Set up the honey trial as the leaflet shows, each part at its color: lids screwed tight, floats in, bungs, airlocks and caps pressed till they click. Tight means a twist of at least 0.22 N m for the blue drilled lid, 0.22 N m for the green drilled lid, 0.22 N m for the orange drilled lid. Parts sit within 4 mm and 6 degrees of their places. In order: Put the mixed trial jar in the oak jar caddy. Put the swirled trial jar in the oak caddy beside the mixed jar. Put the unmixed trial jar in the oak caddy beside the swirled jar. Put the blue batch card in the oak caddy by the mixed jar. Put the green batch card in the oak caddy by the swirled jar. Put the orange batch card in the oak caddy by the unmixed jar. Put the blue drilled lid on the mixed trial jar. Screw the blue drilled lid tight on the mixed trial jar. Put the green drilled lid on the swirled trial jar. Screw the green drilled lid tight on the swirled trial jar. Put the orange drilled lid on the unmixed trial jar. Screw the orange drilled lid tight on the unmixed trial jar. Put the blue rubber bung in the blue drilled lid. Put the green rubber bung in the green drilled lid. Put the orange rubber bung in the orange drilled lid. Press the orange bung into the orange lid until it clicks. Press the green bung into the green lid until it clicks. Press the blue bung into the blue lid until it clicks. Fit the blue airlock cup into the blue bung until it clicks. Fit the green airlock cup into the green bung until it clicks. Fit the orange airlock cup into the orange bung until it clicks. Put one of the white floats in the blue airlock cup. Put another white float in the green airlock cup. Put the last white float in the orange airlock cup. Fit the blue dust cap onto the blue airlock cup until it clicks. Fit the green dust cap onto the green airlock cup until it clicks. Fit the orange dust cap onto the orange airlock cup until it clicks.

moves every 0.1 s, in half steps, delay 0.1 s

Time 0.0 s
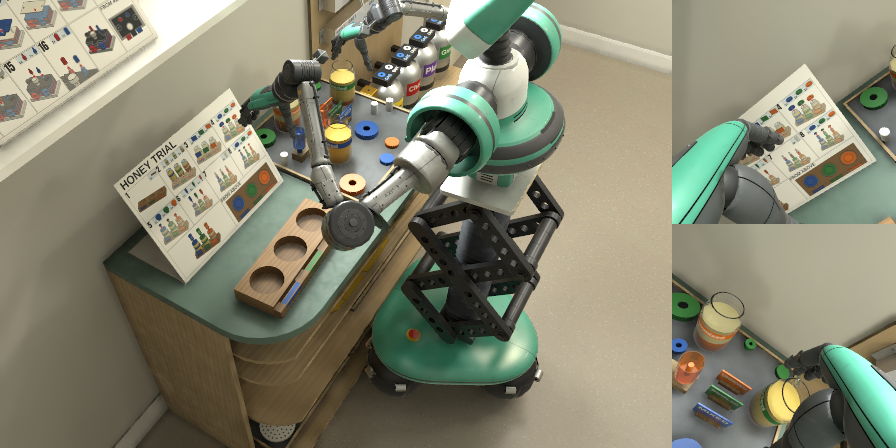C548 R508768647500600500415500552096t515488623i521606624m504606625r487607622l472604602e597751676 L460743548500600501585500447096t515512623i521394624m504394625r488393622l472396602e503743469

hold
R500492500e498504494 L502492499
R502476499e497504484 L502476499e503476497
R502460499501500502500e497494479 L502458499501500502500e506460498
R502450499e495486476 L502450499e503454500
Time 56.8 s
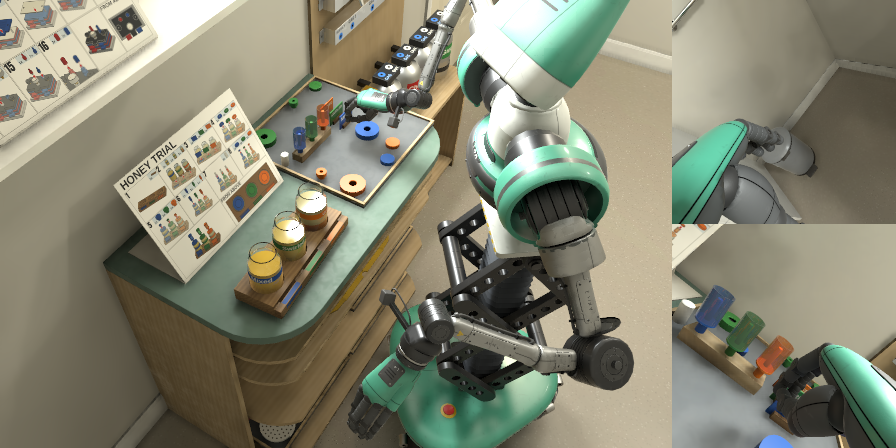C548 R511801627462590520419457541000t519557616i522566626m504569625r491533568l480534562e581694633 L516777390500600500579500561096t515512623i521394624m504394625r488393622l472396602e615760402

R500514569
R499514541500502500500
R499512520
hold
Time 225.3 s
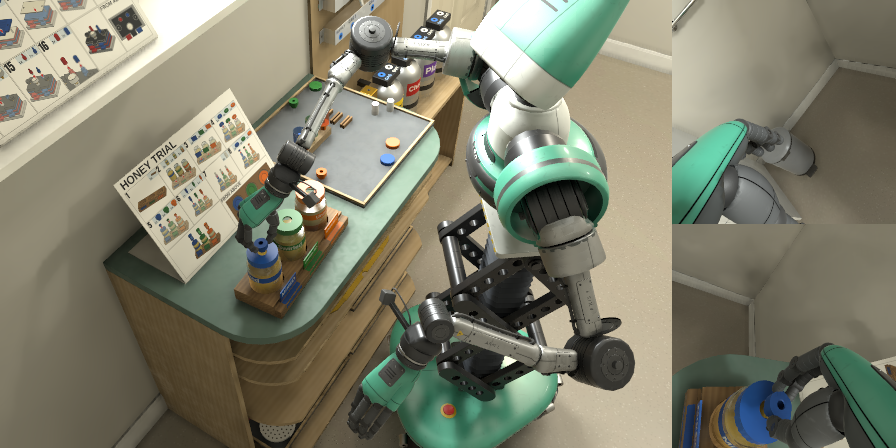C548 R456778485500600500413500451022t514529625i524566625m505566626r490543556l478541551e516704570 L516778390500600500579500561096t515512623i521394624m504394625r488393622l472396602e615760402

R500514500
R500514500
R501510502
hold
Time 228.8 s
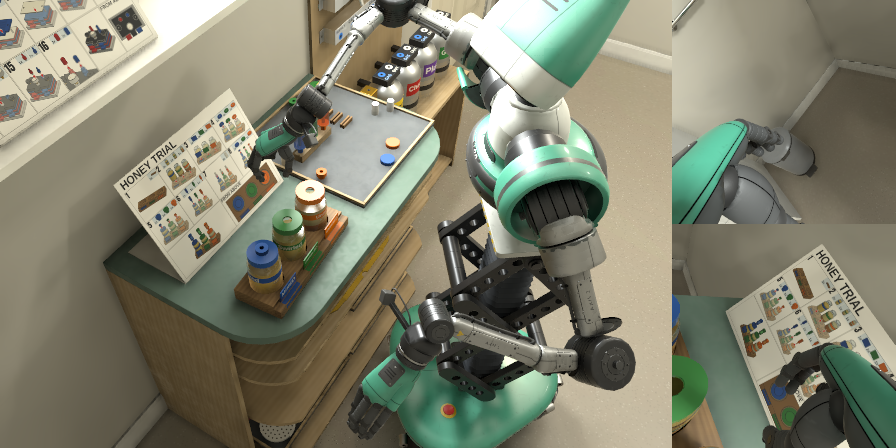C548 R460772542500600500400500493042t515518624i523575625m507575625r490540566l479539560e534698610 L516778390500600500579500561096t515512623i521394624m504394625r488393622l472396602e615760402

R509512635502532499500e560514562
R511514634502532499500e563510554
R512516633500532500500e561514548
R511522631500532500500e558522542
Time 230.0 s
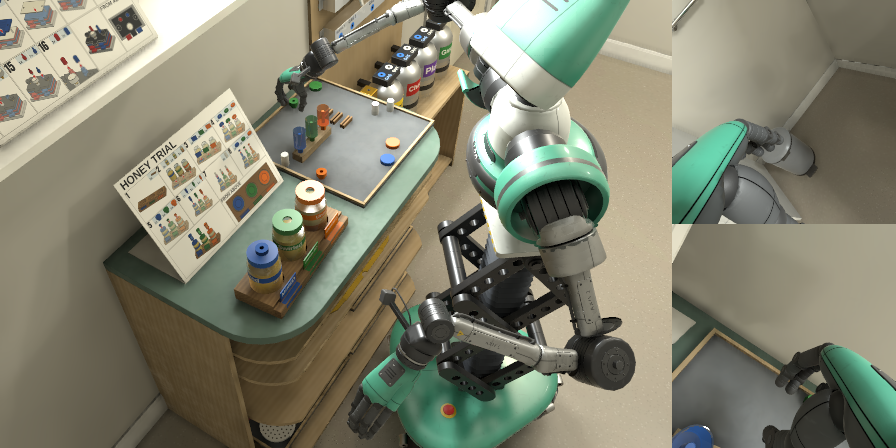C548 R466788628500600499421501561042t515518624i523575625m507575625r490540566l479539560e565710632 L516777390500600500579500561096t515512623i521394624m504394625r488393622l472396602e615760402

R503546625501530502500
R498550619500532500500
R490552601500528500500
R485550574503518500500
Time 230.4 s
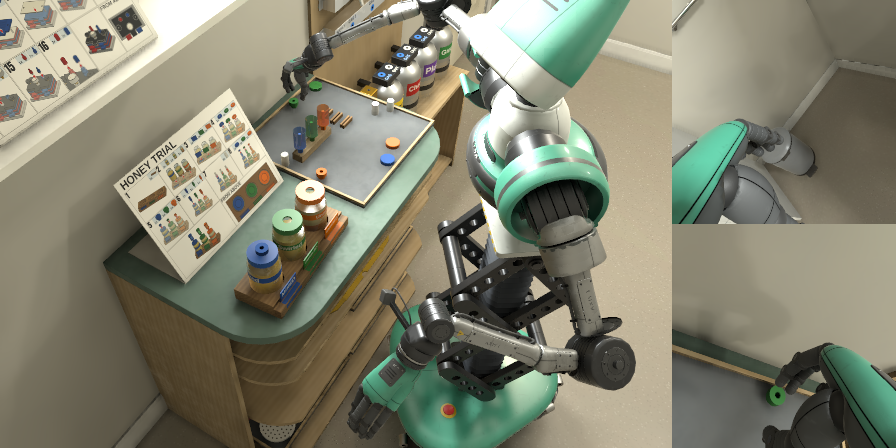C548 R466799654500600499437501577042t515518624i523575625m507575625r490540566l479539560e559713629 L516777390500600500579500561096t515512623i521394624m504394625r488393622l472396602e615760402

R486540544503510500500
R489526521
R492512507501500502500
R496504501
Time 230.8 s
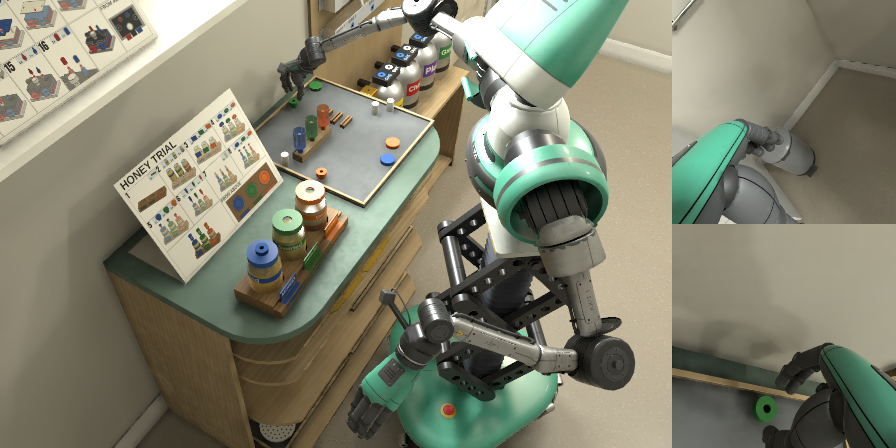C548 R464805661500600500440500580042t515518624i523575625m507575625r490540566l479539560e553717626 L516778390500600500579500561096t515512623i521394624m504394625r488393622l472396602e615760402

hold
hold
hold
R500512500
R499526498
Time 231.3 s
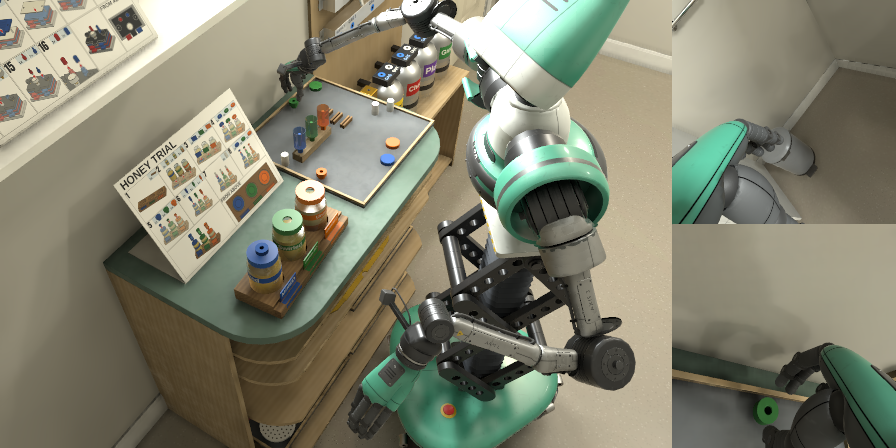C548 R463806661500600500440500580042t515518624i523575625m507575625r490540566l479539560e552717625 L516778390500600500579500561096t515512623i521394624m504394625r488393622l472396602e615760402

R499530498
R499528498e482508489
R499516498
hold
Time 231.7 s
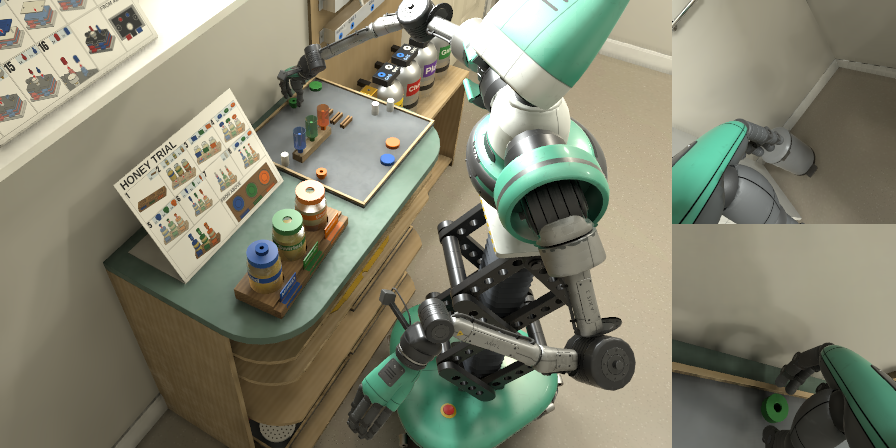C548 R463812661500600500440500580042t515518624i523575625m507575625r490540566l479539560e549719623 L516778390500600500579500561096t515512623i521394624m504394625r488393622l472396602e615760402

hold
hold
Rt500505500i500494500m500495500
Rt500511500i500489500m500489500
Rt500511500i500488500m500488500
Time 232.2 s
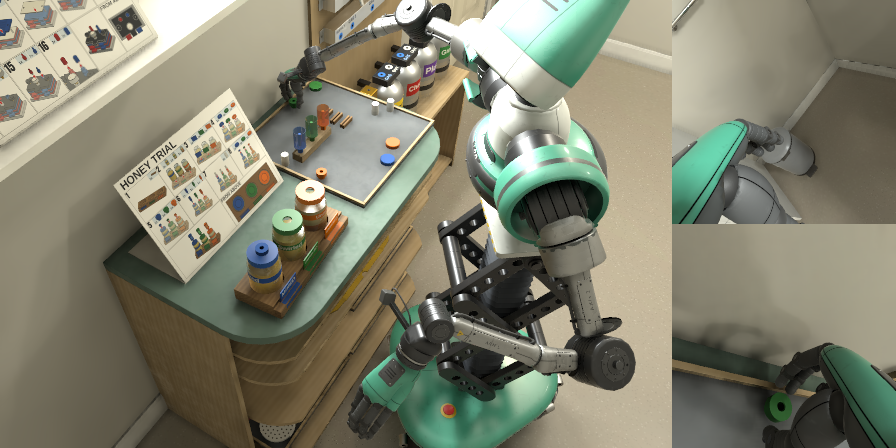C548 R463812660500600500440500580037t515520624i523572626m507572625r490540566l479539560e549719623 L516777390500600500579500561096t515512623i521394624m504394625r488393622l472396602e615760402

Rt500510500i500487500m500488500
Rt500497500i500494500m500501500
Rt501504499i500499499m499498499
Rt502511497i499498498m499497498r500500497l500500498
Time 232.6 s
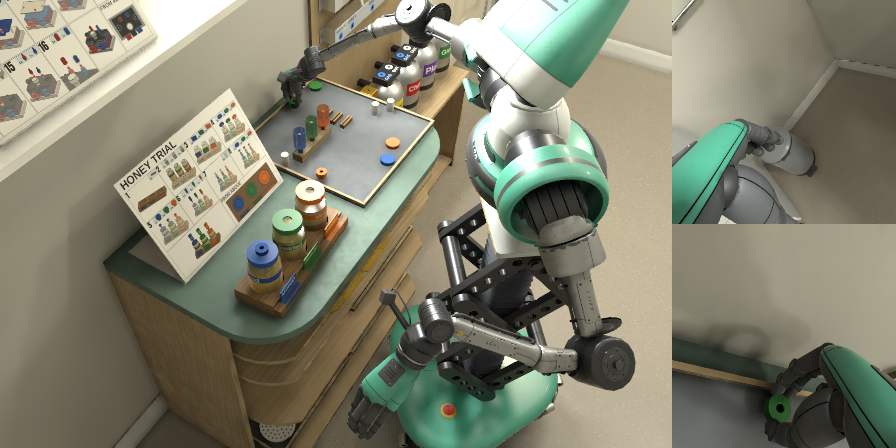C548 R463812660500600500440500580025t514524625i524562626m507565626r490540566l479539560e549719623 L516777390500600500579500561096t515512623i521394624m504394625r488393622l472396602e615760402

Rt502513497m500495498l501500497
Rt501508498m500497498r500500497
Rt500508498m500496498r500500497l501501497
Rr500500497
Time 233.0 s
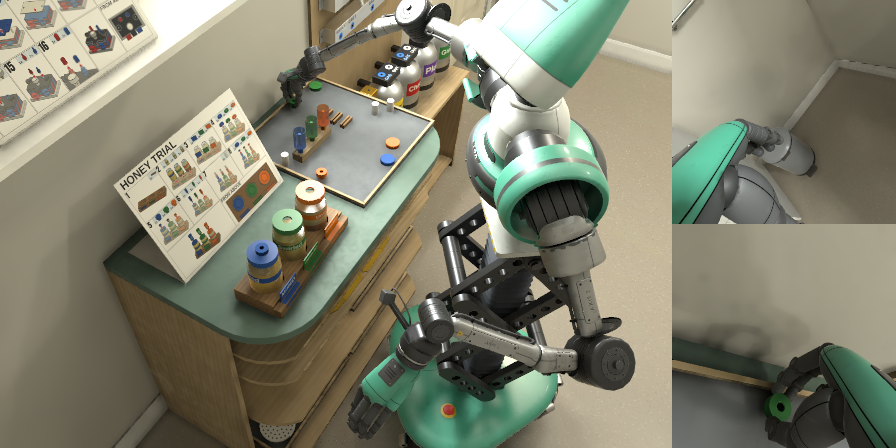C548 R463812660500600500440500580022t516527624i524564625m506565625r490540563l479539557e549719623 L516778390500600500579500561096t515512623i521394624m504394625r488393622l472396602e615760402

Rr500500497l500500498
Ri500496499r500500497l500500498
R500486497
R501460489r500501497l500501498
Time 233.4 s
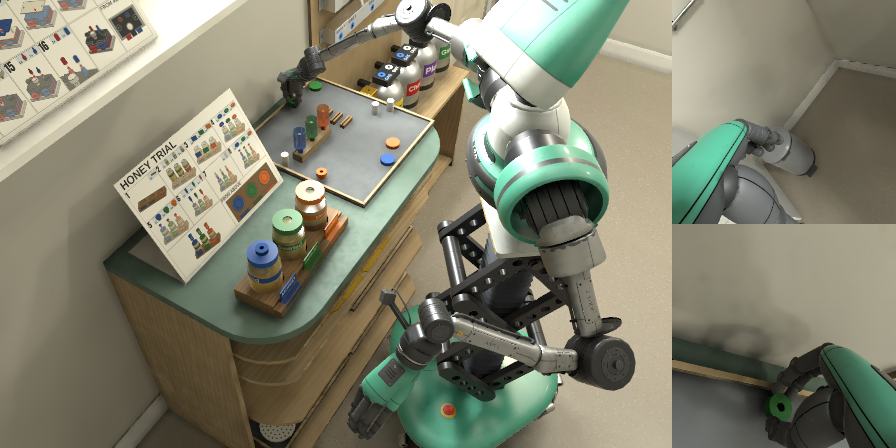C548 R463812660500600500440500580022t515527624i524564625m506565625r490540559l479539554e549719624 L516778390500600500579500561096t515512623i521394624m504394625r488393622l472396602e615760402

R501440465500494500500
R503432436500484500500
R503436415500478500500t500510497i499495498m500495498r500501499l500501499
R504444404499476498500t500511497i499494498m500494498
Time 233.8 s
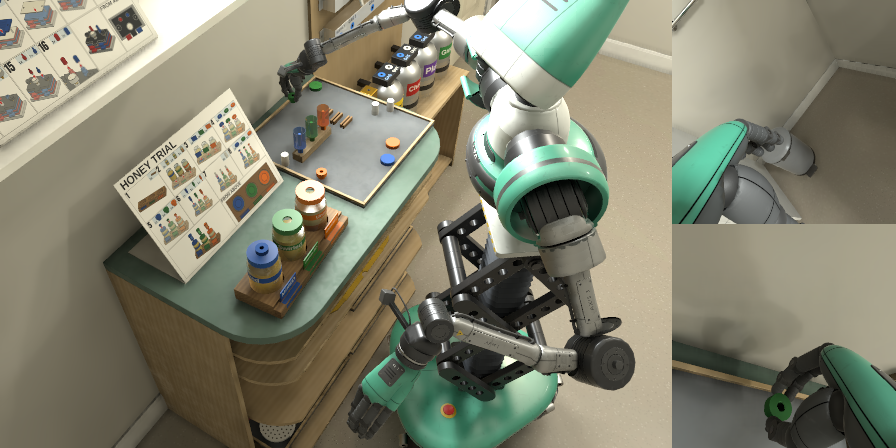C548 R463799651500600500434499575022t515527624i524564625m506565625r490541557l479540552e558713629 L516777390500600500579500561096t515512623i521394624m504394625r488393622l472396602e615760402

R503452397499474498500t500512497r500501499l500501499
R503458397499474498500m500493498r499501499l500501499
R503462394499474498500t501512497e505488503
R503464394500474500500i499494498r500501499e504486502
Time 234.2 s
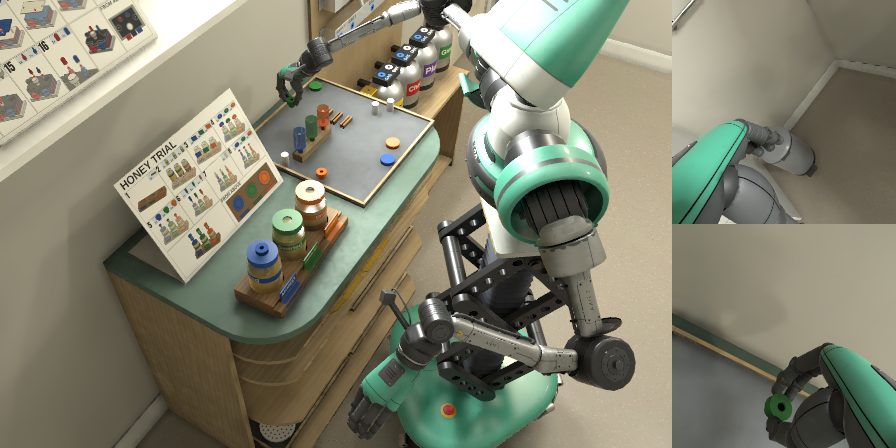C548 R464789629500600500421500562021t515528624i524563625m506565625r490542556l478542551e563711631 L516778390500600500579500561096t515512623i521394624m504394625r488393622l472396602e615760402

R504466393500474500500e496490498
R504470393499474498500
R503470391499474498500
R503472391499474498500
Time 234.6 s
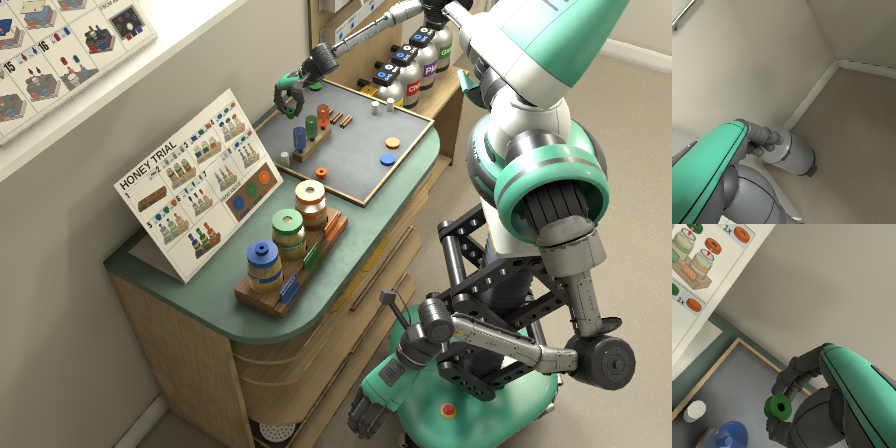C548 R465782605499600500411499545021t515528624i524563625m506564625r490543556l478542551e561709630 L516777390500600500579500561096t515512623i521394624m504394625r488393622l472396602e615759402

R503474391499474498500
R503476391499476498500e464484483
R503478391500476500500e460480479
R503480391500474500500e455484473
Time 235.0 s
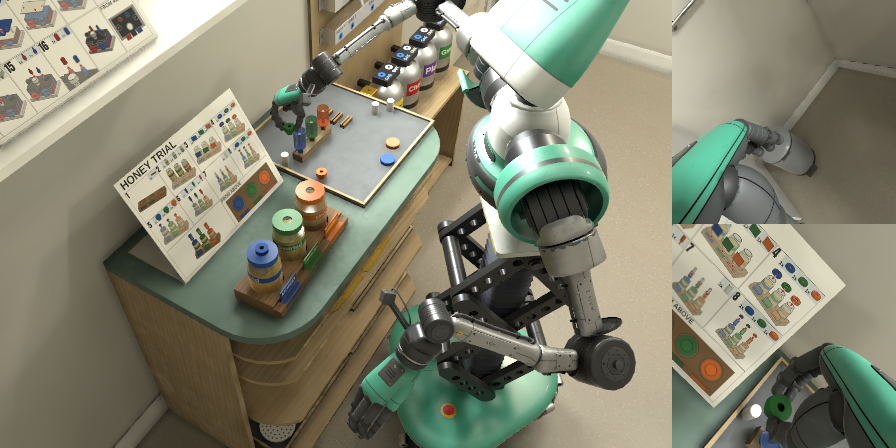C548 R466776581500600500404500528021t515528624i524563625m506564625r490543556l478542551e553706626 L516778390500600500579500561096t515512623i521394624m504394625r488393622l472396602e615760402

R502482390500474500500e452484470
R502486390500474500500
R504488390499474498500
R504490390497474500500
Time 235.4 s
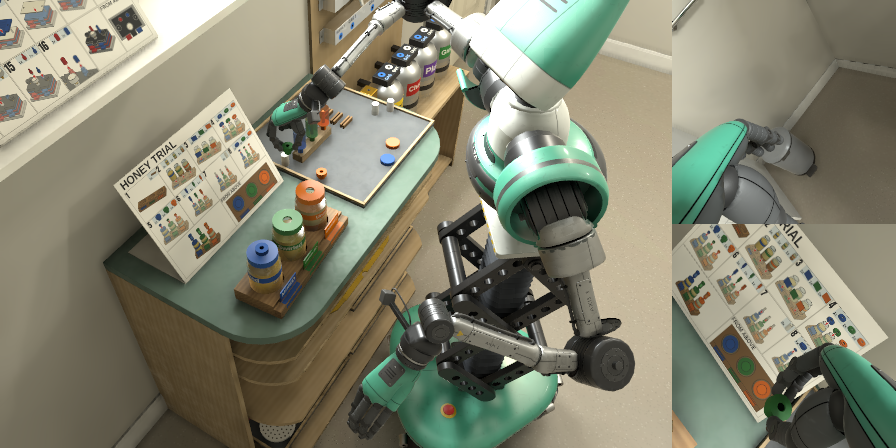C548 R466773557500600501400500508021t515528624i524563625m506564625r490543556l478542551e542703619 L516778390500600500579500561096t515512623i521394624m504394625r488393622l472396602e615760402

R503492388498476501500e448488450
R503494388500476500500e447486443
R502494390500474500500e450492440
R503500391500474500500e453498437
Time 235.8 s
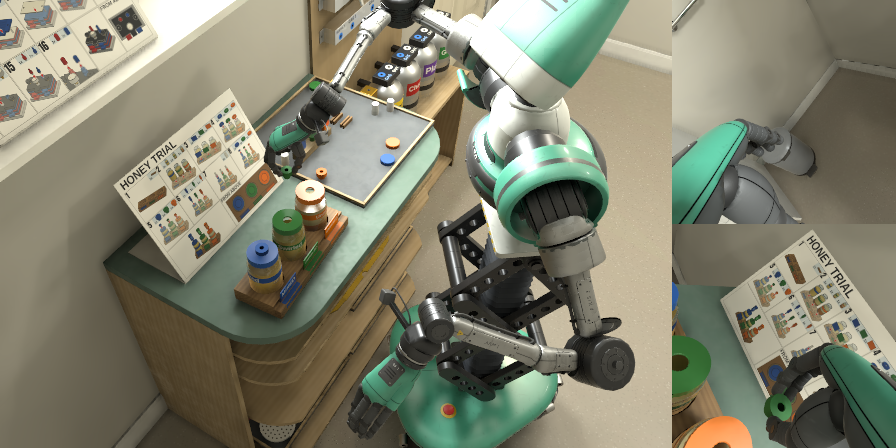C548 R467771533500600501401500490021t515528624i524563625m506564625r490543556l478542551e531701606 L516777390500600500579500561096t515512623i521394624m504394625r488393622l472396602e615759402

R504504401498478501500e460504442
R503508415498482501500e468506448
R502512442499488498500e478508463
R501510470498494501500e489502478
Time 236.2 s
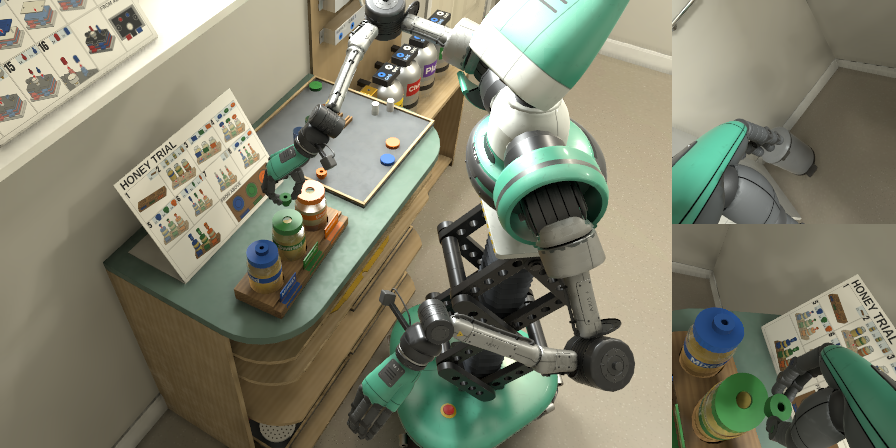C548 R468773513500600501403500474021t515528624i524563625m506564625r490543556l478542551e524702595 L515777390500600500579500561096t515512623i521394624m504394625r488393622l472396602e615760402

R502512490498498501500
hold
R500502500
hold
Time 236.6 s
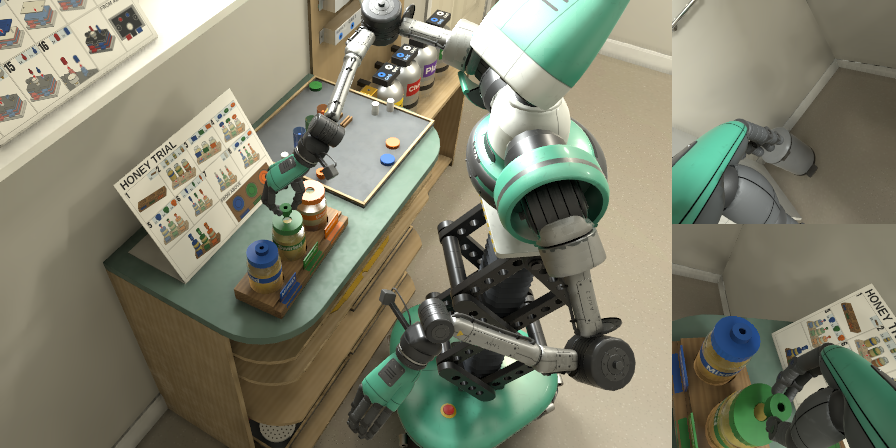C548 R468775510500600500404500473021t515527624i524563625m506564625r490543556l478542551e523702594 L516777390500600500579500561096t515512623i521394624m504394625r488393622l472396602e615760402

hold
R502510496
R502522493
R502524496
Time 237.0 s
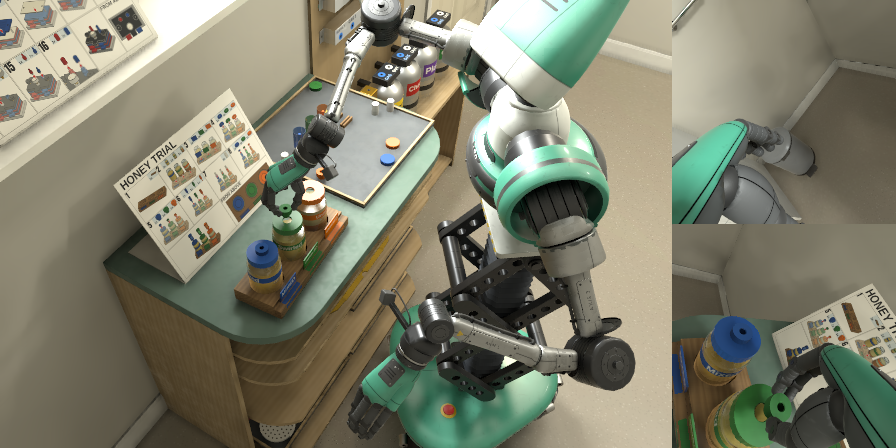C548 R468776510500600500404500473022t515527624i524563625m506565625r490543556l478542551e522704593 L516778390500600500579500561096t515512623i521394624m504394625r488393622l472396602e615760402

R500518500
R500514500
R500514500
hold
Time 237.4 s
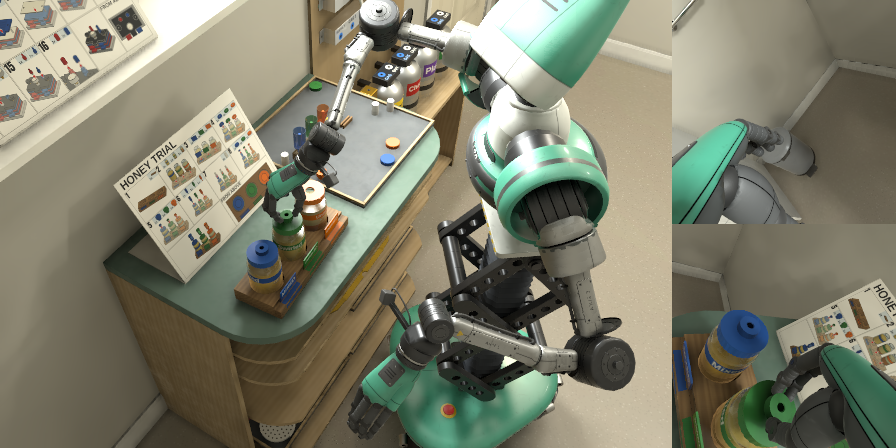C548 R468780509500600500404500473022t515527624i524563625m506565625r490543556l478542551e522706592 L516777390500600500579500561096t515512623i521394624m504394625r488393622l472396602e615760402

hold
Rt501510498i499496499m500495498
Rt500503500i500499500m500498500
Rt500499500i500501500m500501500
Rt500499500i500501500
Rt500499500i500502500m500502500
Rt500498500i500503500m500503500
Rt500494500i500507500m500508500r500499502l500499501
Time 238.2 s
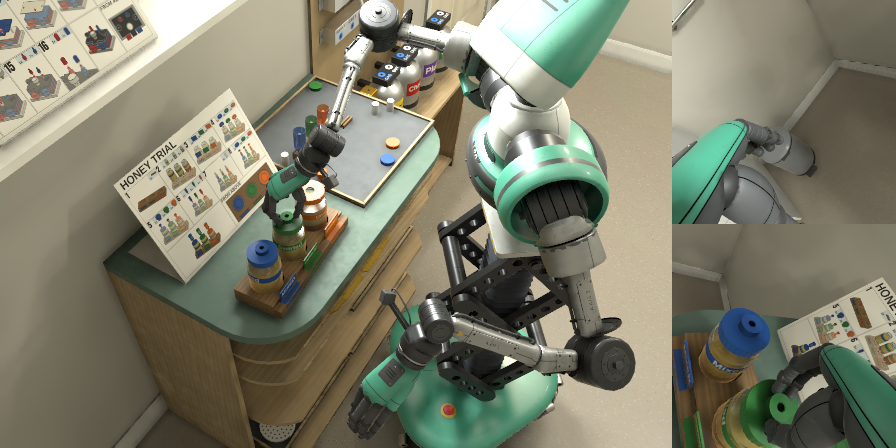C548 R468781509500600500404500473027t515524624i524566625m506567625r490543556l478542551e522706592 L516778390500600500579500561096t515512623i521394624m504394625r488393622l472396602e615760402

Rt500492500i500508500r500497503
Rt500492500r500498506l501498505
Rt500493500m500502500r500499504l501499503
Rr500500503l501499506
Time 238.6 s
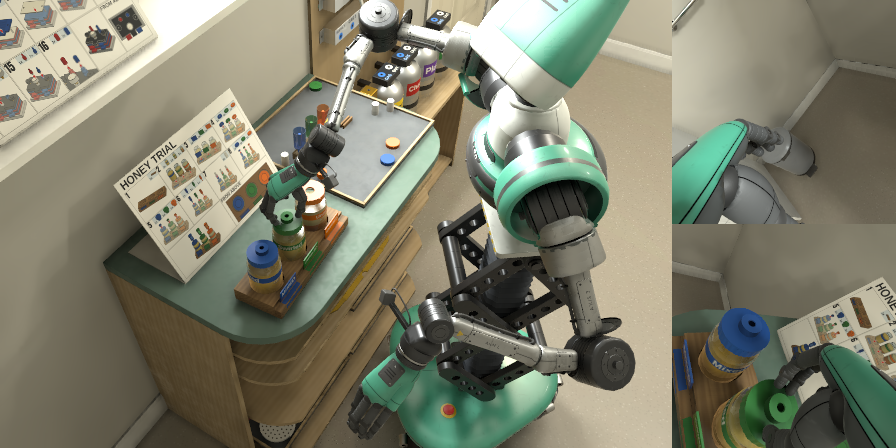C548 R468781509500600500404500473041t515517624i524573625m506574625r490540561l478540555e522706592 L516778390500600500579500561096t515512623i521394624m504394625r488393622l472396602e615760402

Ri499501500r500501504
Rr500500504l500499504
Rt500502500i499500500m500499500r500500504
Rt501509499i500497500m500497499r500500501l501500500
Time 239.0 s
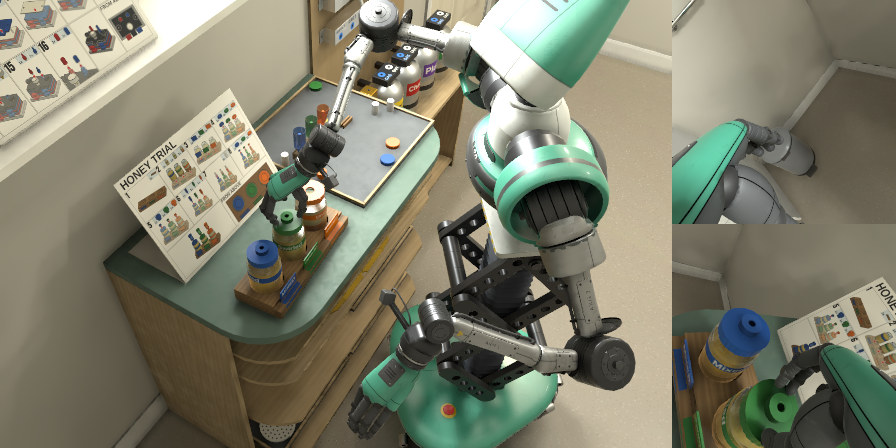C548 R468781509500600500404500473044t515515624i523574625m506574625r490540565l478539559e522706592 L516778390500600500579500561096t515512623i521394624m504394625r488393622l472396602e615760402

R500496500t501515499i500495500m500495499r500500497l501500497
R500478503t500502500i500502500m500502500r500500501l500500501
R502456511500502500500m500504501r500500501l500500501
R508456536500508500500t499493501e518472530
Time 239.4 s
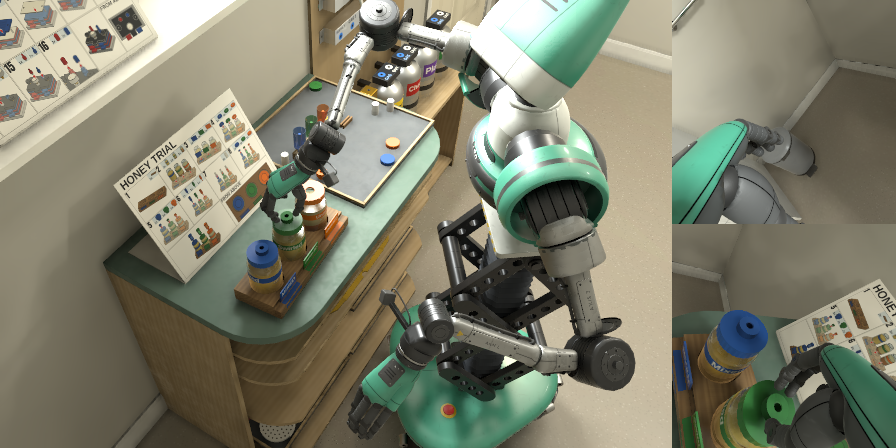C548 R468776510500600500404500473037t515522624i523574625m507574625r490540566l479539559e523704594 L516778390500600500579500561096t515512623i521394624m504394625r488393622l472396602e615760402

R512472548500510500500
R509488529500506500500
hold
hold
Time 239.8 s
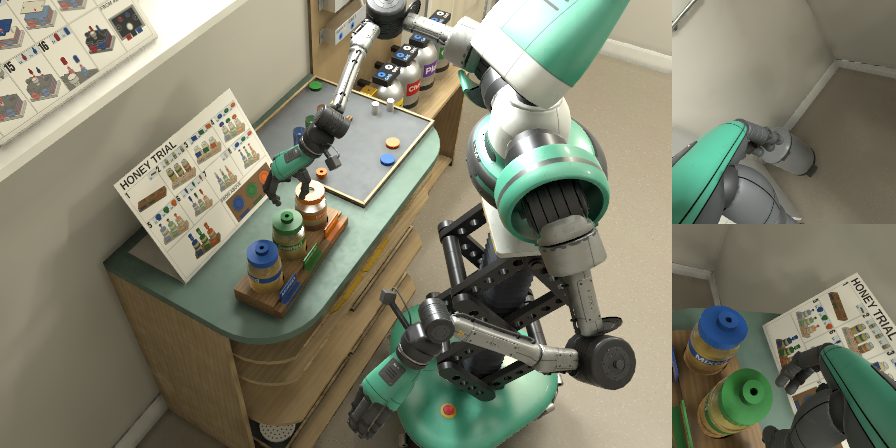C548 R470773517500600500403500478042t514518624i523575625m506575625r490540566l479539559e526701599 L516777391500600500579500561096t515512623i521394624m504394625r488393622l472396602e615760402

R506476500
R515450502
R531430508
R542424511e524464524
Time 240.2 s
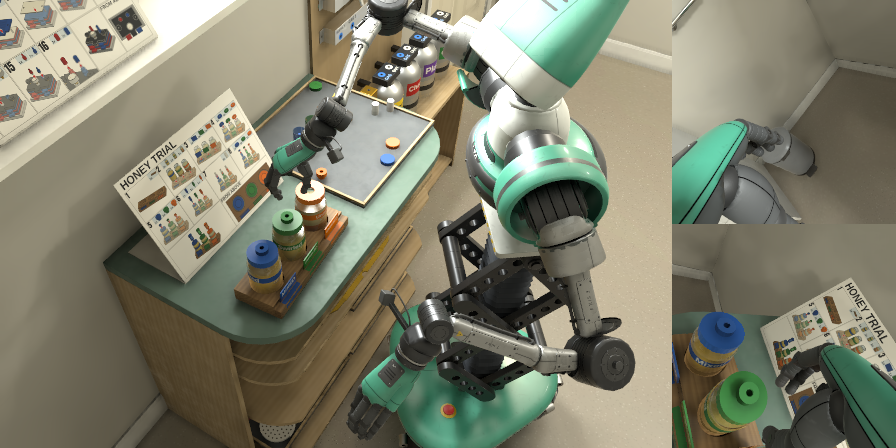C548 R473763517499600500403499478042t514518624i523575625m506575625r490540566l479539559e528698602 L516778390500600500579500561096t515512623i521394624m504394625r488393622l472396602e615760402

R540434510
R532450506
R521470503
R513484502
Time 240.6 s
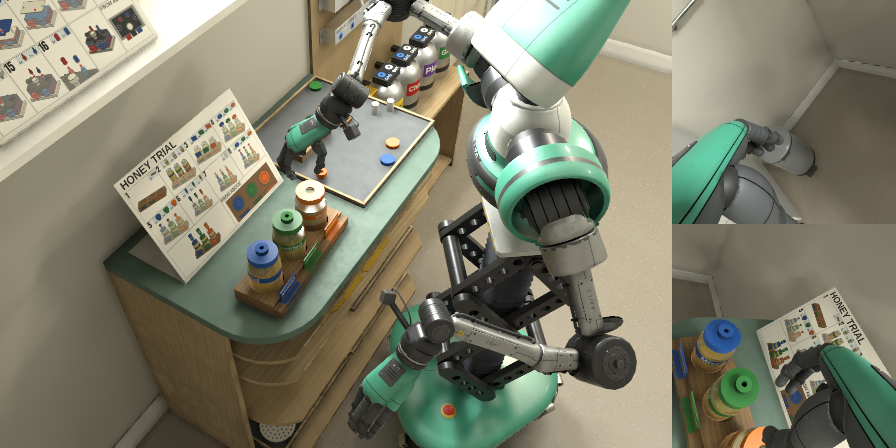C548 R480752519499600500403499478042t514518624i523575625m506575625r490540566l479539559e532693605 L516778390500600500579500561096t515512623i521394624m504394625r488393622l472396602e616759402

hold
hold
R500498500
hold
hold
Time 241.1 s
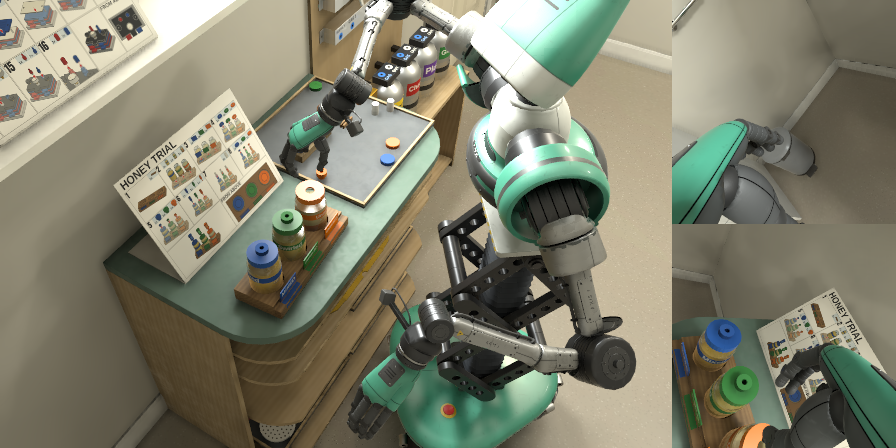C548 R481751519500600500403500478042t514518624i523575625m506575625r490540566l479539559e532692606 L516778390500600500579500561096t515512623i521394624m504394625r488393622l472396602e616759402

Rt501497501i500505502m499496498
Rt500488501i497515502m499483487
Rt500478500i495524500m499470468
Rt500475498i494524497m500475458
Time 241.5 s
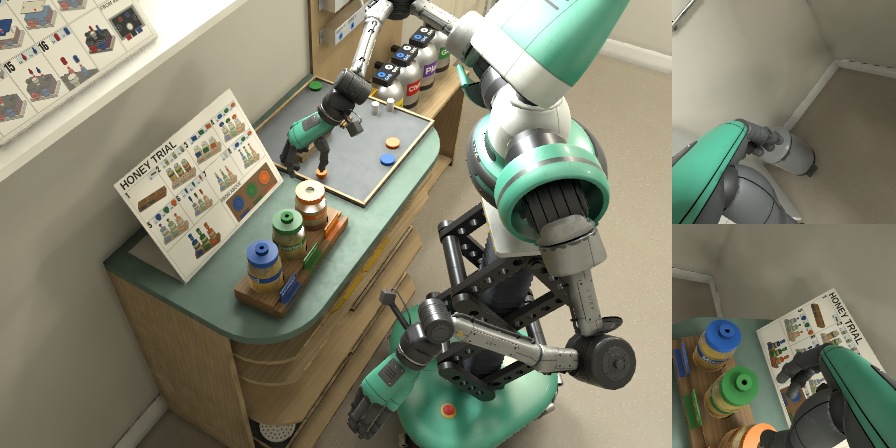C548 R481751519500600500403500478051t515507626i521590627m505557611r490540566l479539559e532692606 L516778390500600500579500561096t515512623i521394624m504394625r488393622l472396602e616759402

Rt500481497i494515496m501486467
Rm501497484
Ri498502499m501499493
Rm500500495
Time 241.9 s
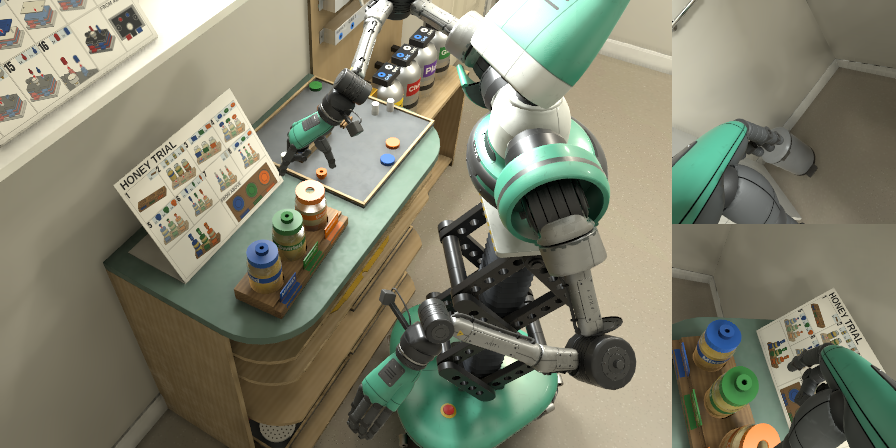C548 R481751519500600500403500478071t515488623i515605623m506543578r490540566l479539559e532692606 L516778390500600500579500561096t515512623i521394624m504394625r488393622l472396602e616759402

hold
hold
hold
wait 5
R506490522500504500500t500509502i500491502
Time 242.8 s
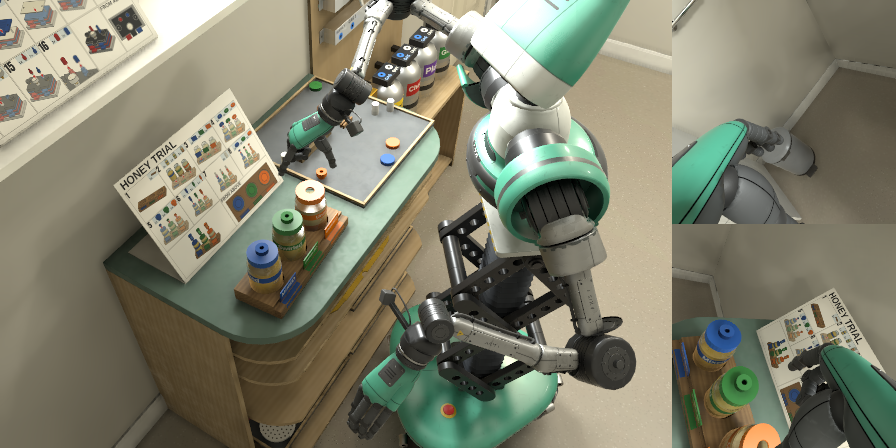C548 R481751519500600500403500478071t515488623i515606623m506543574r490540566l479539559e532692606 L516778390500600500579500561096t515512623i521394624m504394625r488393622l472396602e616759402

R512484548501508502500t500514502i500485502
R522490577504518502500t500517501i500483501
R530504601508530501500t500512500i500487500e553504555
R533516617510536499500t500511500i500488500e560510554
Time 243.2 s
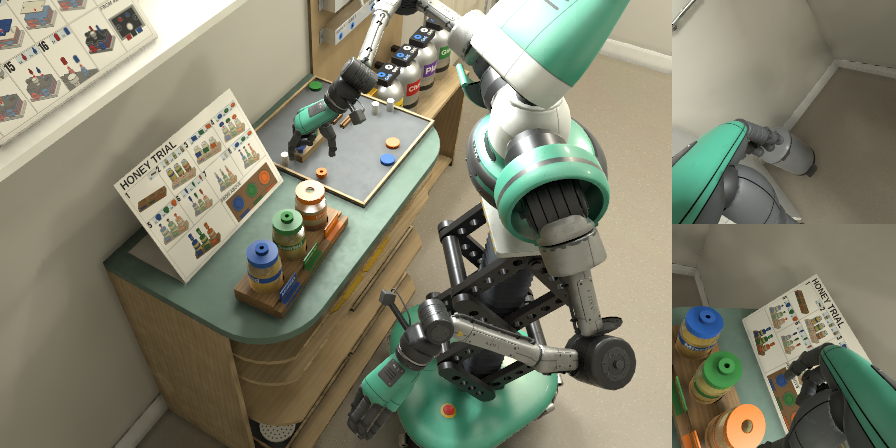C548 R485750535499600503400499491045t515505624i515587625m506543574r490540566l479539559e541693615 L516778390500600500579500561096t515512623i521394624m504394625r488393622l472396602e616759402

R533520623511540498500t500507500i500489500e564520555
R533524625513540497500t500507500i500495500e566528551
R534526627513540497500i500496500e571534547
R536530626513540497500t500503500e572540543
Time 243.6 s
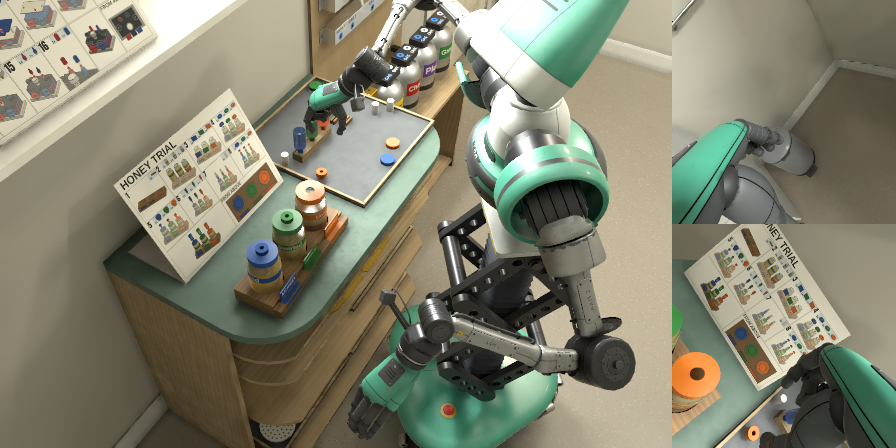C548 R492755562502599511402500520032t515513624i515578625m506543574r490540566l479539559e556699627 L516777390500600500579500561096t515512623i521394624m504394625r488393622l472396602e615760402

R540532625512540495500t500503500e576544535
R543532622512540495500i500496500e579540529
R547534621512540495500t501514498i501485497m500500498r500500498l500500498
R552532620512542492500t500502500i500498500m500501500r499500500l500500501
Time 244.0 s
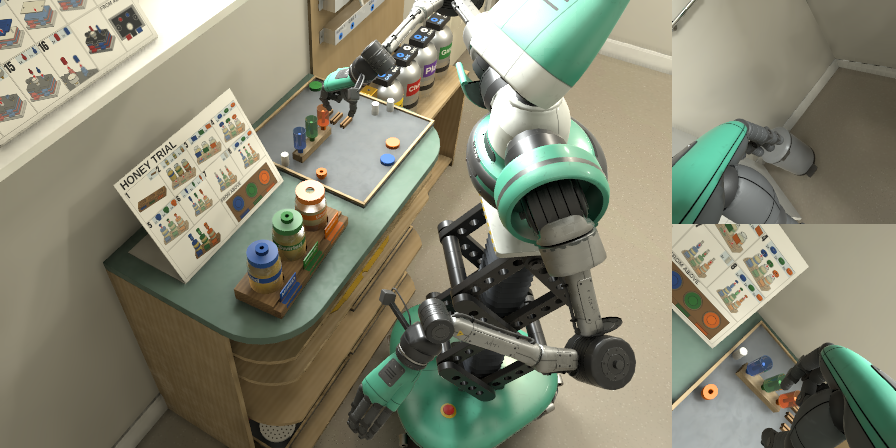C548 R502761588509598517412500548024t515518624i515572625m506543574r490540565l479539559e575709634 L516777390500600500579500561096t515512623i521394624m504394625r488393622l472396602e616759402

R557534617511542491500t500499500i500504500r500500501l500500501
R560536615509540492500l500500501e584540501
R566536612509540492500m500500501e585536497
R571536608511540491500e581532493
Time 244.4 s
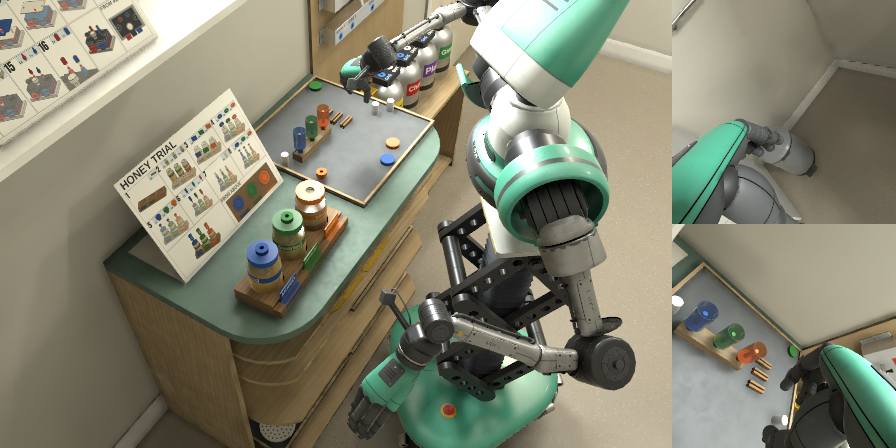C548 R515769613520596518431500572027t515518624i515576625m506544574r490540566l479539560e593717635 L516778390500600500579500561096t515512623i521394624m504394625r488393622l472396602e615760402

R575536604509540489500
R580538600506540489500
R586540598506540489500
R589540595506540489500e561514479
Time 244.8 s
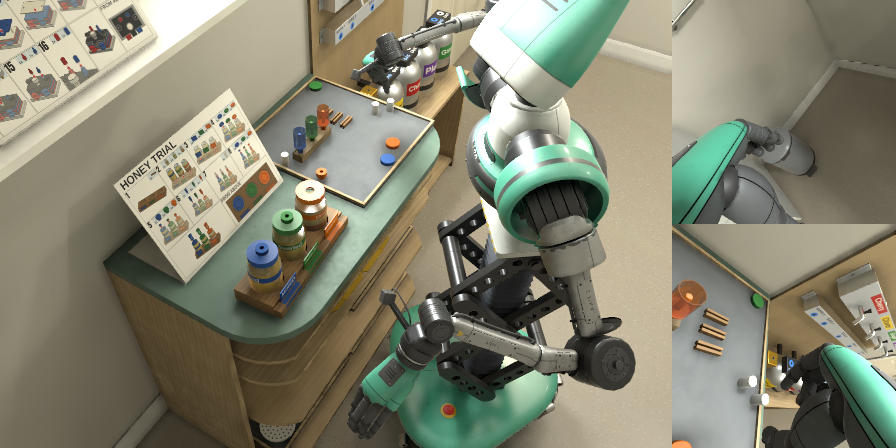C548 R533777635532594515455501589027t515518624i515576625m506544574r490540566l479539560e610721632 L516777390500600500579500561096t515512623i521394624m504394625r488393622l472396602e615760402

R590538591506540489500
R592540590504540489500
R593542588504540489500
R592546587504540489500e525506486
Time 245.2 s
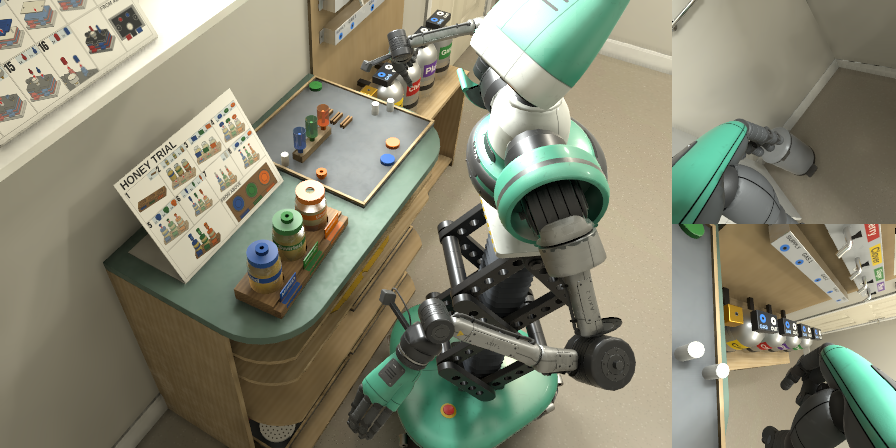C548 R553786654543590506484501599027t515517624i515576625m506544575r490540566l479539560e620722628 L516777390500600500579500561096t515512623i521394624m504394625r488393622l472396602e615760402

R591552585502540487500e518510490
R587558581501538489500
R579564575499536490500
R559562558501526492500
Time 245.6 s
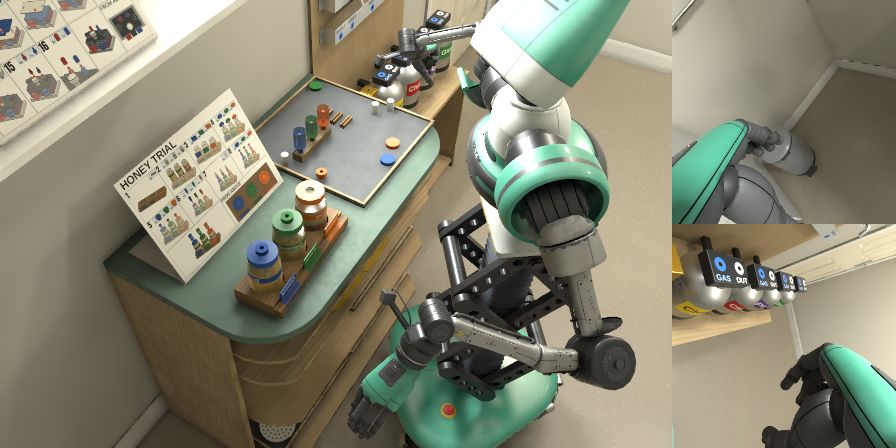C548 R572798671550586492513501599027t515517624i515576625m506544575r490540566l479539560e621724627 L516778390500600500579500561096t515512623i521394624m504394625r488393622l472396602e616759402

R539554538502514496500
R519538518502506499500
R505522506e493510501
R498510501
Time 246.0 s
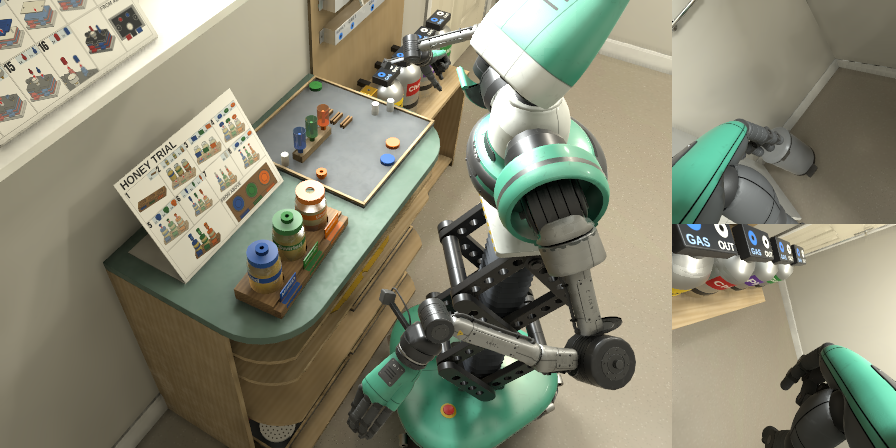C548 R578807676551585489520500598027t515517624i515576625m506544575r490540566l479539560e618726628 L516777390500600500579500561096t515512623i521394624m504394625r488393622l472396602e616759402

hold
R500500500
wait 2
Rt500497501i500505501m500500504
Rt500488502i503514502m499504522
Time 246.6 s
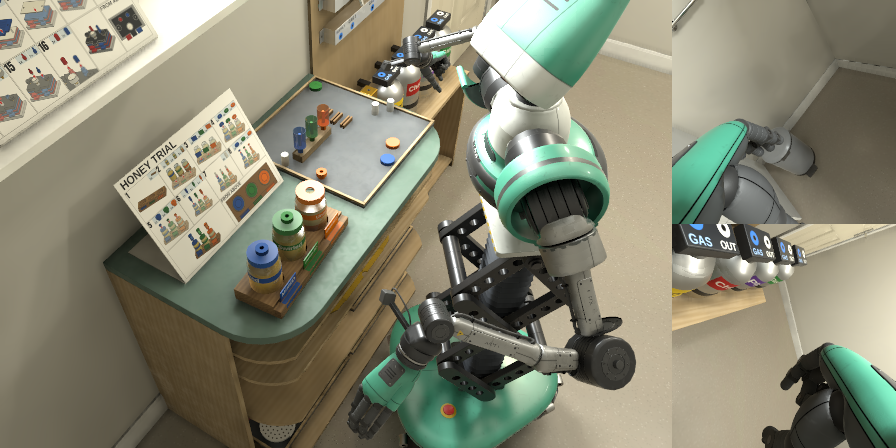C548 R578807676551585490520500598028t515517624i515577625m506544575r490540566l479539560e618726628 L516777390500600500579500561096t515512623i521394624m504394625r488393622l472396602e616759402

Rt500478501i505522501m499527543
Rt500475498i506521499m500552544
Rt501482497i506516497m501556527
Rm501536507
